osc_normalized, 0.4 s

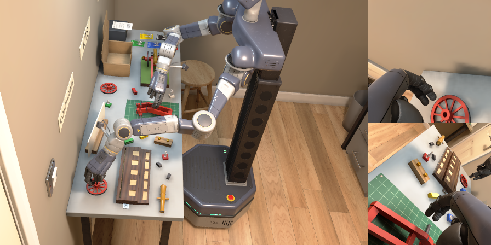R 411 124 910, 25 -1 -97, 0 100 -1, 61, tips 15 9 124, 24 85 126, 6 85 125, -10 40 66, -21 39 60. L 620 580 883, 0 0 -100, -70 -71 0, 33, tips 15 -23 124, 24 -71 125, 6 -71 125, -10 -40 66, -21 -39 60. Base. Camera 443 1551 2138, -9 -72 -69, -99 2 12

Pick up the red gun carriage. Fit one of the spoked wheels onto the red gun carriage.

[0.013, -0.018, -0.167, 0.007, -0.016, 0.000, -0.28, 0.000, 0.000, 0.000, 0.000, 0.000, 0.000, 0.000, 0.000, 0.000, 0.000, 0.000, 0.000, 0.000, 0.000, 0.000, 0.011, -0.011, -0.136, 0.000, 0.000, 0.000, 0.31, 0.000, 0.000, 0.000, 0.000, 0.000, 0.000, 0.000, 0.000, 0.000, 0.000, 0.000, 0.000, 0.000, 0.000, 0.000, 0.000, 0.000, 0.000]
